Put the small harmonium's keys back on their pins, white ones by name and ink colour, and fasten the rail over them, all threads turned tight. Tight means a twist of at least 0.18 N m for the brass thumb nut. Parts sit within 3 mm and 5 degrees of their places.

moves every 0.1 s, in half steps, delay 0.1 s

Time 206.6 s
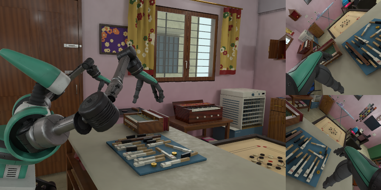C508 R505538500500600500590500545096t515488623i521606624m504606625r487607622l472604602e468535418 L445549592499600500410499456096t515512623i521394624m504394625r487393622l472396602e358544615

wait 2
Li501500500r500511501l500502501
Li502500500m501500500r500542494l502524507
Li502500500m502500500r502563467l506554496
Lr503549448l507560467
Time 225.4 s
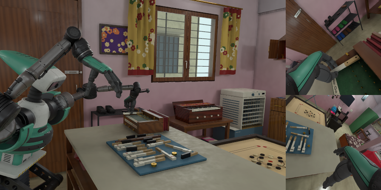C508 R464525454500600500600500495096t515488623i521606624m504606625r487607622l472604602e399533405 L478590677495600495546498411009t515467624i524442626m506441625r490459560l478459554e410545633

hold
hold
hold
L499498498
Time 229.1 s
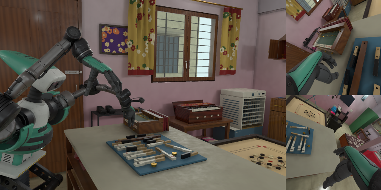C508 R464525454500600500600500495096t515488623i521606624m504606625r487607622l472604602e399533405 L482592588497600500481500402018t515470624i524436626m506436625r490460566l479461559e419536623

L506522376498448496500e560466374
L504524381498444496500e554488375
L504522396499446498500e541496381
L502522415499452498500e529506402
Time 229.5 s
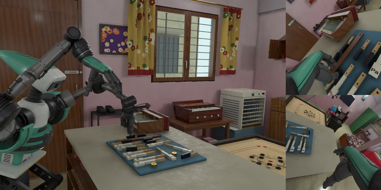C508 R464525454500600500600500495096t515488623i521606624m504606625r487607622l472604602e399533405 L483597562499600500517500401018t515470624i524436626m506436625r490460566l479461559e433530597

L503518441499462498500
L502516462499474498500
L500508482497486499500
hold
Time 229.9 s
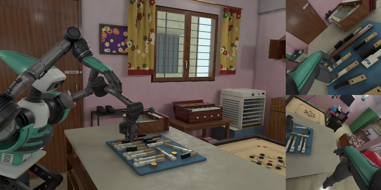C508 R464525454500600500600500495096t515488623i521606624m504606625r487607622l472604602e399533405 L484601548500600501544501410018t515470624i524436626m506436625r490460566l479461559e438533581

hold
hold
hold
hold
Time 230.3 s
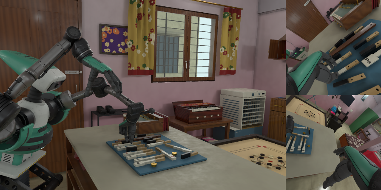C508 R464525454500600500600500495096t515488623i521606624m504606625r487607622l472604602e399533405 L484602547500600500546500411018t515470624i524436626m506436625r490460566l479461559e438533581

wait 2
L514502502
L526508503
L521520501
L507526501502500499500
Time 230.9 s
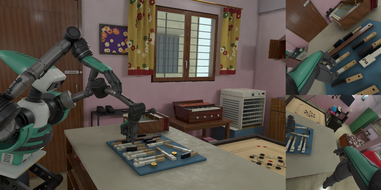C508 R464525454500600500600500495096t515488623i521606624m504606625r487607622l472604602e399533405 L486602547500600500546500411018t515470624i524436626m506436625r490460566l479461559e439535579

L501528502
L500524500t500497500i500504500m500503500
L500516500t500495500i500507500m500505500
Lt500495500i500507500m500505500
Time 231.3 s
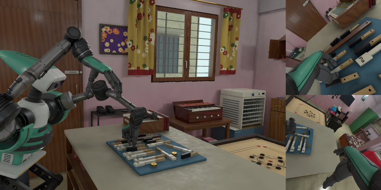C508 R464525454500600500600500495096t515488623i521606624m504606625r487607622l472604602e399533405 L487609548500600500546500411015t515468625i524438626m506438625r490460566l479461559e440538578

Lt500495500i500507499m500505500
Lt500499500i500503499m500501500
Lt500494498i499504499m500502499
L498496501t500492497i499504498r500500497l501500498
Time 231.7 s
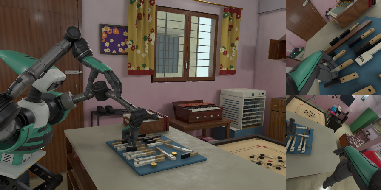C508 R464525454500600500600500495096t515488623i521606624m504606625r487607622l472604602e399533405 L488609548500600500546500411010t515467625i524442626m506441626r490460566l479461559e440538579

L499480507500506500500t501491497i499505498m500503498l501500497
L499462521500514500500t501492498r500500497
L497454550500530500500i499505499r500500497l500500497e476458549
L496452581501548502500e463450577
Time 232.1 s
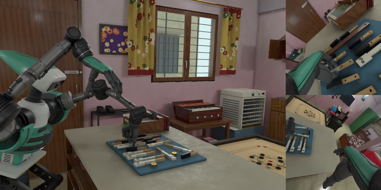C508 R464525454500600500600500495096t515488623i521606624m504606625r487607622l472604602e399533405 L487605549500600500541500409008t515466624i524443626m506441625r490460563l479461557e439536581

L495452606499558503500e450452601
L494456620500560504500r500499499l500499499e437464616
L495456626502556504500e428476616
L493460627503550501500e425496613
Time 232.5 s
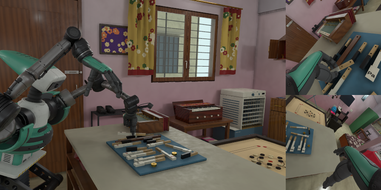C508 R464525454500600500600500495096t515488623i521606624m504606625r487607622l472604602e399533405 L487596570499600499504499400008t515466625i524443626m506441625r490460560l479461555e429526601

L493464625503540501500t502492498r500499499l500499499e428526611
L493464627502532504500e429552608
L494466629502522504500e436560590
L494466629501514502500e438554571
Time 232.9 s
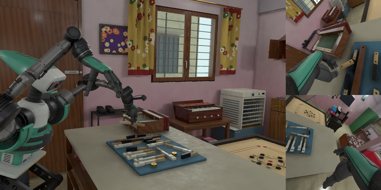C508 R464525454500600500600500495096t515488623i521606624m504606625r487607622l472604602e399533405 L485587600497600500471499404008t515466625i524443626m506441625r490459559l478459553e410534629

L493466627503504501500e448548553
L492466628504496503500e459544539
L492468630502486504500e470530525
L494468629501476502500e482514513
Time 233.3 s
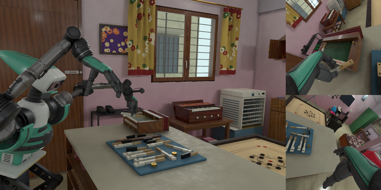C508 R464525454500600500600500495096t515488623i521606624m504606625r487607622l472604602e399533405 L484580623496600501468500405008t515466625i524443626m506441625r490459559l478459553e402541637

L495466626501468502500e495500503
L495466626503460501500e507486492
L495466626503450501500
L495464622501444502500
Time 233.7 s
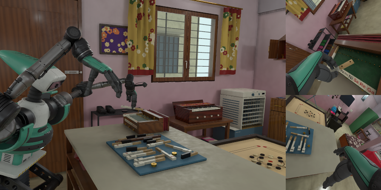C508 R464525454500600500600500495096t515488623i521606624m504606625r487607622l472604602e399533405 L483573654494600500493499400008t515466625i524443626m506441625r490459559l478459553e401541637

L497466605501444502500
L498468589503450501500
L499474564503460501500
L501480539502472499500
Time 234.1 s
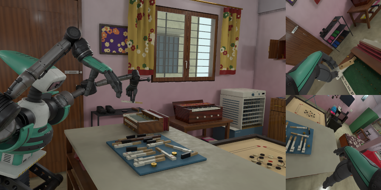C508 R464525454500600500600500495096t515488623i521606624m504606625r487607622l472604602e399533405 L481567676492600497531499405008t515466625i524443626m506441625r490459559l478459553e415537627

L503488516502484499500
hold
L502498499
hold
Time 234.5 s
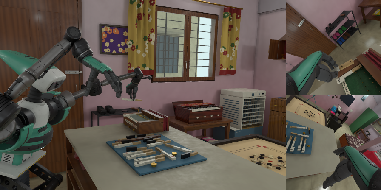C508 R464525454500600500600500495096t515488623i521606624m504606625r487607622l472604602e399533405 L482565679493600497540500408008t515466625i524443626m506441625r490459559l478459553e420537622

L500498500502500499500 B500499500
B504493500
B511481501
B518466501
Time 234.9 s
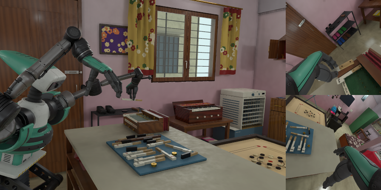C508 R464525454500600500600500495096t515488623i521606624m504606625r487607622l472604602e399533404 L482565679493600497540500408008t515466625i524443626m506441625r490459559l478459553e420537622

B523455501
B527449501
B528448501
B526452501
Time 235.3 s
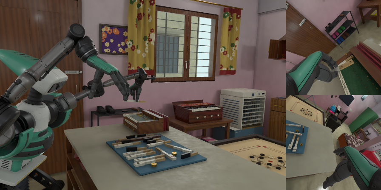C508 R473525436500600500600500495096t515488623i521606624m504606625r487607622l472604602e408533387 L490564661493600497540501408008t515466625i524443626m506441625r490459559l478459553e428537604

B521460501
Lt503492498m500503499 B515471501
B508484500
L494502507
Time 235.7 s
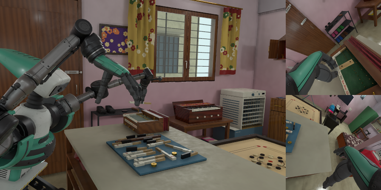C508 R483526416499600501600501496096t515488623i521606624m504606625r487607622l472604602e417533368 L499564642493600498541501409008t516466625i524443626m507441625r490459559l478459553e437537585

L495504509497500499500
hold
hold
hold
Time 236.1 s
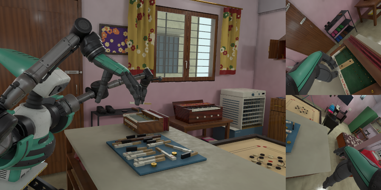C508 R482525418500600500600500496096t515488623i521606624m504606625r487607622l472604602e417533368 L498565643493600497541500409008t516466625i524443626m507442625r490459559l478459553e436537586

hold
hold
hold
hold
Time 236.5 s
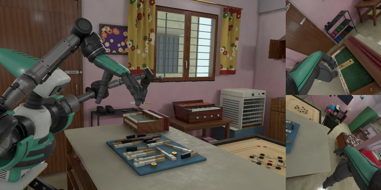C508 R482525417500600500600500496096t515488623i521606624m504606625r487607622l472604602e417533368 L498565642493600497540500409008t516466625i524443626m507442625r490459559l478459553e437537585

hold
L498512501
L497530504
L496552506
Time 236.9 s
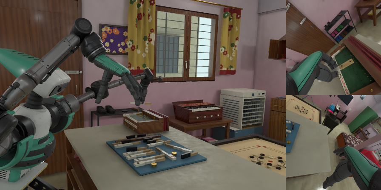C508 R482525417500600500600500496096t515488623i521606624m504606625r487607622l472604602e417533368 L498566642493600497540500409008t516466625i524443626m507442625r490459559l478459553e436538586

L496564506
L495568504
L495562504
L497548504
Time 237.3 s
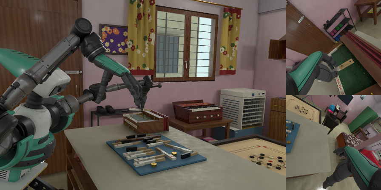C508 R482525417500600500600500496096t515488623i521606624m504606625r487607622l472604602e417533368 L497578644493600497540500409008t516466625i524443626m507442625r490459559l478459553e432543592

L498532501
L498516501
hold
hold
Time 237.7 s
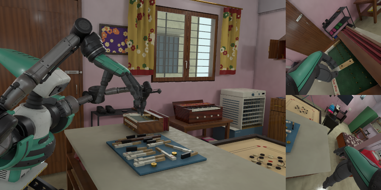C508 R482525417500600500600500496096t515488623i521606624m504606625r487607622l472604602e417533368 L497586644493600497540500409008t516466625i524443626m507442625r490459559l478459553e430546595

hold
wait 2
Lt501492498i499506498m499502500
hold
hold
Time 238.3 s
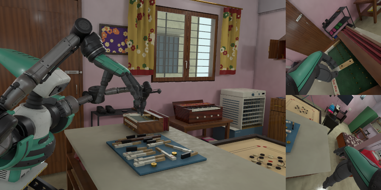C508 R482525417500600500600500496096t515488623i521606624m504606625r487607622l472604602e417533368 L497586644493600497540500409008t516466625i525443626m506441625r490459559l478459553e430546595

L504504500502496499500
L510510502502494499500
L512512501502494499500
L508510503502496499500
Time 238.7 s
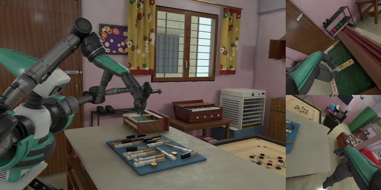C508 R482525417500600500600500496096t515488623i521606624m504606625r487607622l472604602e417533368 L498587644494600497543500409009t515466625i525443626m506441626r490459559l478459553e432546593

L505506502
L501504502
L498504501
L496504502
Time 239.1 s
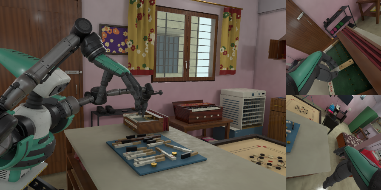C508 R482525417500600500600500496096t515488623i521606624m504606625r487607622l472604602e417533368 L499589645494600498544501410009t515466625i525443626m506441626r490459559l478459553e434547592

L498506501
L498506501
L500506500
L500506500500502500500
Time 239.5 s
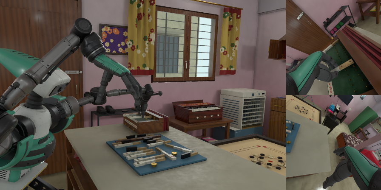C508 R482525417500600500600500496096t515488623i521606624m504606625r487607622l472604602e417533368 L499590645494600498544501410009t515466625i525443626m506441626r490459559l478459553e433548593

L502506499m500503498
L500506500
hold
hold
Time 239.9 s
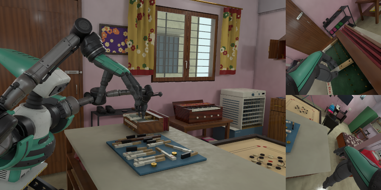C508 R482525417500600500600500496096t515488623i521606624m504606625r487607622l472604602e417533368 L499591645494600498543501410008t515466625i525443626m506442625r490459559l478459553e433548593

hold
hold
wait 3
L500496500498498505500
L501490502496498511500
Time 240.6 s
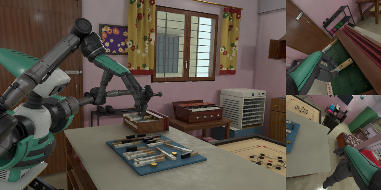C508 R482525417500600500600500496096t515488623i521606624m504606625r487607622l472604602e417533368 L499591645494600498543501410008t515466625i525443626m506442625r490459559l478459553e433548593

L503488501495498513500
L503486501495498513500
L501490497496498511500
L498494496e544518448
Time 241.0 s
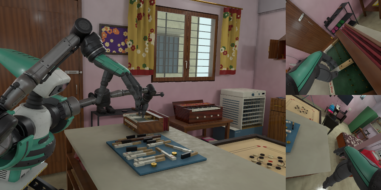C508 R482525417500600500600500496096t515488623i521606624m504606625r487607622l472604602e417533368 L499589645486599495545502411008t515466625i525443626m506442625r490459559l478459553e442549584

L497498499499500503500e521510475
Le506504495
L498500501
hold
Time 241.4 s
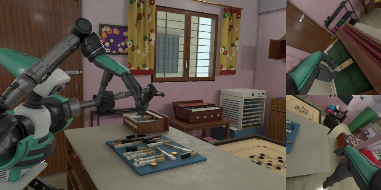C508 R482525417500600500600500496096t515488623i521606624m504606625r487607622l472604602e417533368 L499589645483598493545502411008t515466625i525443626m506442625r490459559l478459553e448551578

hold
L496494500e482492524
L490490498
L487490495
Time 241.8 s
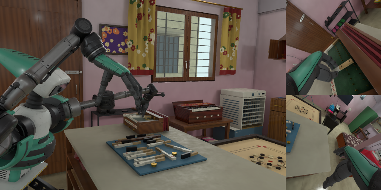C508 R482525417500600500600500496096t515488623i521606624m504606625r487607622l472604602e417533368 L499588645483598494545502411008t515466625i525443626m506442625r490459559l478459553e446551580

L489492494
hold
hold
hold
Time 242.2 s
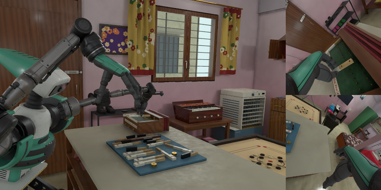C508 R482525417500600500600500496096t515488623i521606624m504606625r487607622l472604602e417533368 L497587644483598494545502411008t515466625i525443626m506442625r490459559l478459553e440549587

hold
L498498501
L495498503500498500500 B499501498
L489498505500496500500 B497503494
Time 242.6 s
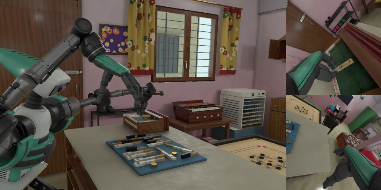C508 R482525417500600500600500496096t515488623i521606624m504606625r487607622l472604602e417533368 L497587644483598494545502411008t515466625i525443626m506442625r490459559l478459553e440549586

L484500508500496500500 B496506489
L476500511500494500500 B494508485
L473500513500492500500 B493510482
L469500514500492500500 B492511480
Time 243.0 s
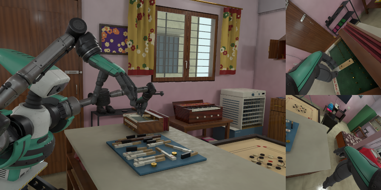C508 R477525416500600500600500492096t515488623i521606624m504606625r487607622l472604602e410533369 L497587644483598494546502411008t515466625i525443626m506442625r490459559l478459553e438549590

L469498514500492500500 B492512479
L469498514500492500500 B491512480
L471498514500492500500 B492511481
L473500513500494500500 B493510482
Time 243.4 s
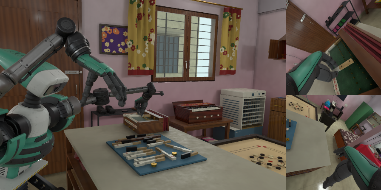C508 R471525414500600500599500486096t515488623i521606624m504606625r487607622l472604602e402533371 L497587644483598494545502411008t515466625i525443626m506442625r490459559l478459553e437549595

L477500508500494500500 B494508485
L485500505 B495506489
L491498504 B497503493
L496498502498498501500
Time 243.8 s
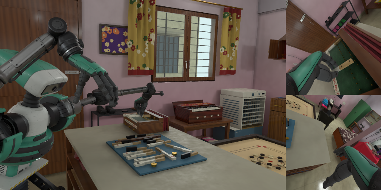C508 R465525414500600500598500482096t515488623i521606624m504606625r487607622l472604602e395533373 L497587644483598494545502411008t515466625i525443626m506442625r490459559l478459553e435550599

hold
hold
hold
hold
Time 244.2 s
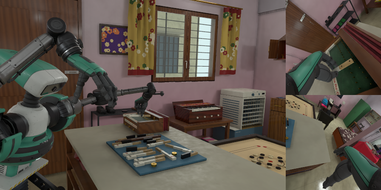C508 R465525413500600500598500482096t515488623i521606624m504606625r487607622l472604602e394533374 L497587643483598493545502411008t515466625i525443626m506442625r490459559l478459553e436550599

hold
hold
L505502502503498501500
L509506505504496500500
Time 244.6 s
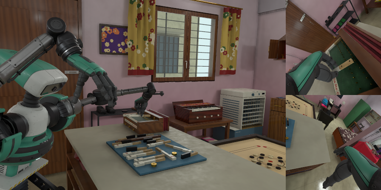C508 R465525413500600500598500482096t515488623i521606624m504606625r487607622l472604602e394533374 L497587644483598493545502411008t515466625i525443626m506442625r490459559l478459553e436550599

L511506506504496500500
L509506505503496501500
L505504502
L501504502
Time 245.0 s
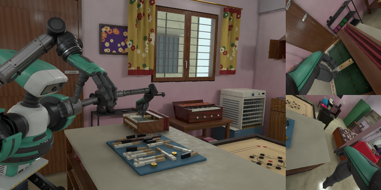C508 R465525413500600500598500482096t515488623i521606624m504606625r487607622l472604602e394533374 L499588645482598495548505412008t515466625i525443626m506442625r490459559l478459553e440550595

L499504503
L496506502
L496506502
L498506501500502500500
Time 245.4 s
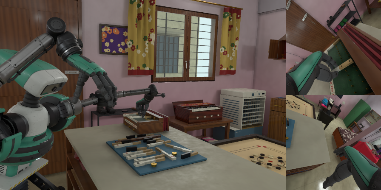C508 R465525413500600500598500482096t515488623i521606624m504606625r487607622l472604602e394533374 L499590645482598495548505412008t516466625i525443626m506442625r490459559l478459553e440551595

L500506500
L502506499
L500506500
L500504500
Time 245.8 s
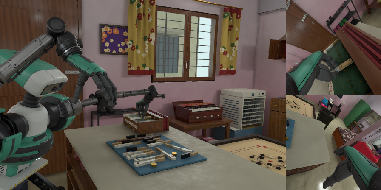C508 R465525413500600500598500482096t515488623i521606624m504606625r487607622l472604602e394533374 L499591645482598496547505412008t516466625i525443626m506442625r490459559l478459553e440551596

L498502501
hold
hold
hold
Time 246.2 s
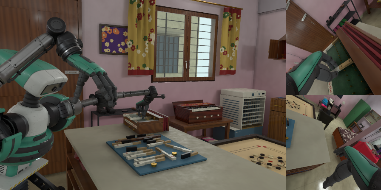C508 R465525413500600500598500482096t515488623i521606624m504606625r487607622l472604602e394533374 L499592645482598496547505412008t516466625i525443626m506442625r490459559l478459553e439552596

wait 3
L500500500501500502500
L501502497502500504500t501493498i498504499m500501500
Lt500498500i499501500
L501502497504498503500t500501500i500499500m500499500
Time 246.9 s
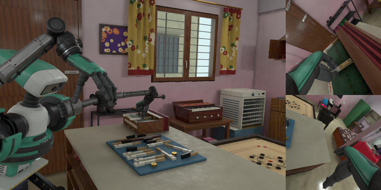C508 R465525413500600500598500482096t515488623i521606624m504606625r487607622l472604602e394533374 L499592645481598496547506412008t515466625i524443626m506442625r490459559l478459553e440552595

Lt500502500
Lt500502500i500498500m500497500
L498498501t500502500i500498500m500497500
L498494501t500504500i500494500m500495500r500500501l500500501
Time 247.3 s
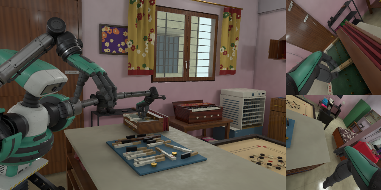C508 R465525413500600500598500482096t515488623i521606624m504606625r487607622l472604602e394533374 L499592645480598497548508413013t515468625i524441626m506440625r490459559l478459553e441552594

L503478496500502500500t500502499i500495499m500497500r500500503l501501502
L510460489r500500504l501502503
L526448470499506498500l501501503
L543446446499512498500i499500500r500500502l500501502
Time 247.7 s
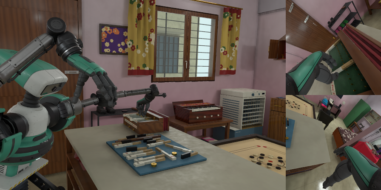C508 R465525413500600500598500482096t515488623i521606624m504606625r487607622l472604602e394533374 L502585642480598497546507412019t515470624i524436625m506436625r490459563l479461557e443549591

L559452424501516497500r500500502l500500502
L567460407500520496500l500500502
L566468396500522496500r500500502
L561474390500522496500r500501501
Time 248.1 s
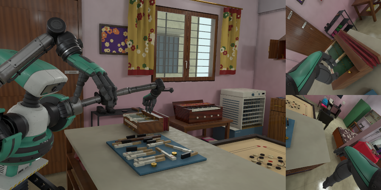C508 R465525413500600500598500482096t515488623i521606624m504606625r487607622l472604602e394533374 L513577627482598499536506407019t515470624i523436625m506436625r490459565l479461559e449546582

L553480387500522496500r500501501
L547484383499524494500e509480476
Re496496500 L536484379499524494500e502476481
L526484377499524494500e498472481
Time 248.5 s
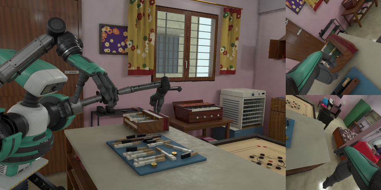C508 R465525413500600500598500482096t515488623i521606624m504606625r487607622l472604602e394533374 L525573602486599503519505402019t515470624i523436625m506436625r490460566l479461559e452543575

L516490375498524496500e502478481
L509488374497524495500e499472483
L499490372497522495500e496472482
L489492373497522495500e499476483
